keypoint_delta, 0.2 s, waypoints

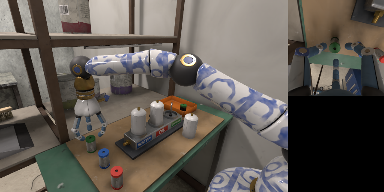R -195 362 490, 0 100 -1, 42 -1 -91, 55, tips 0 -36 146, 31 17 146, -31 18 146. Base. Camera 460, 1 38 92, 100 -3 0

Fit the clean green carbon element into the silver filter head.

R499502498500500496497500505t500500500i500500500m500500500
